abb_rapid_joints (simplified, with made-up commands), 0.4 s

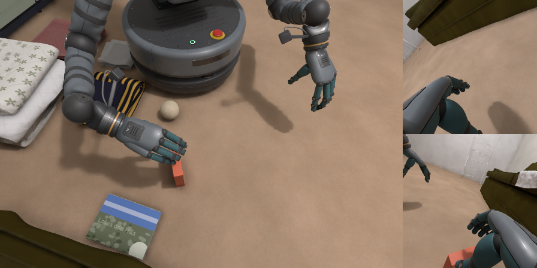R joints 3 38 10 94 89 -68 -40, 434 -238 163, 10 46 -88, 79 51 36, 63, tips 15 4 125, 21 84 126, 4 81 126, -12 82 122, -28 84 110. L joints 14 29 -14 117 20 -86 24, 450 200 156, 0 0 -100, -100 0 0, 96, tips 15 12 123, 21 -106 124, 4 -106 125, -13 -107 122, -28 -104 102. Torso joints 25. Camera 682 -290 650, -43 24 -87, 45 89 3
T_ROB_R: MoveAbsJ [2.9,38.3,9.9,93.9,89.2,-67.8,-40.2], v10, fine, tool0;
T_ROB_R: g_MoveTo 63.1;
T_ROB_R: Set_thumb [15.2,4.4,125.0];
T_ROB_R: Set_index [20.9,83.7,125.8];
T_ROB_R: Set_middle [4.5,81.4,125.6];
T_ROB_R: Set_ring [-12.5,81.7,121.7];
T_ROB_R: Set_little [-27.6,84.2,109.7];
T_ROB_L: MoveAbsJ [14.1,28.9,-13.6,117.1,19.9,-86.4,23.8], v10, fine, tool0;
T_ROB_L: g_MoveTo 96.0;
T_ROB_L: Set_thumb [15.0,12.0,123.1];
T_ROB_L: Set_index [21.1,-105.7,124.2];
T_ROB_L: Set_middle [4.0,-106.2,125.3];
T_ROB_L: Set_ring [-12.5,-106.9,121.5];
T_ROB_L: Set_little [-28.1,-104.4,102.2];
Set_torso [24.7];

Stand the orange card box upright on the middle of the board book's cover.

T_ROB_R: MoveAbsJ [2.9,39.9,6.3,97.7,84.7,-67.8,-50.6], v40, fine, tool0;
T_ROB_R: g_MoveTo 52.3;
T_ROB_R: Set_thumb [15.2,12.2,124.0];
T_ROB_R: Set_index [20.9,75.7,124.8];
T_ROB_R: Set_middle [4.5,77.7,124.5];
T_ROB_R: Set_ring [-12.5,79.4,121.7];
T_ROB_R: Set_little [-27.6,81.2,109.7];
